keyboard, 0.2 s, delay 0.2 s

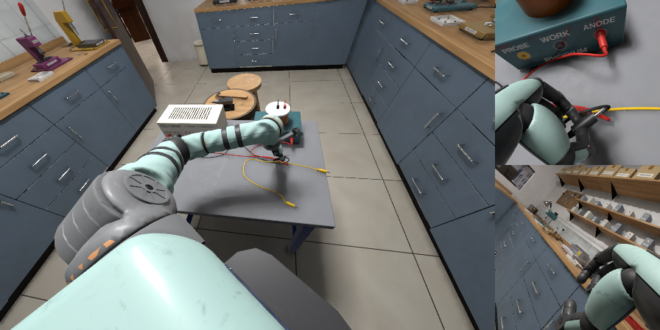R 549 396 16, 33 79 52, 56 -61 56, 14, tips 14 21 91, 14 58 92, 6 36 62. L 89 528 415, 39 87 -31, 25 -42 -87, 1, tips 15 -29 90, 15 -47 92, 6 -37 53. Base. Head 40 47. Camera 588, -7 80 60, 100 9 0

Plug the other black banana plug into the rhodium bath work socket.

L> a2 w8 k2 q12 l1 x1
